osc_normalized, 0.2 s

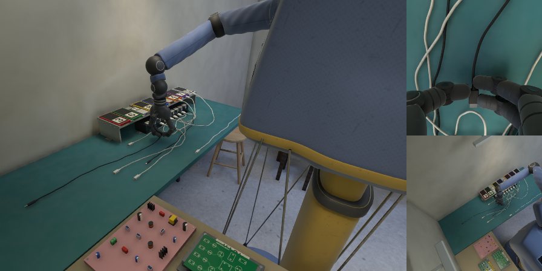R 663 -124 33, 0 -1 -100, 98 19 0, 6, tips 0 -17 158, 15 7 161, -15 16 160. Base. Camera -7 686 629, 40 -77 -49, -87 -49 5

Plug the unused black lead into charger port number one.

[0.050, -0.008, 0.077, 0.004, -0.003, 0.321, 1.00, 0.000, 0.000, 0.000, 0.000, 0.000, 0.000, 0.000, 0.000, 0.000, 0.000, 0.000, 0.000]
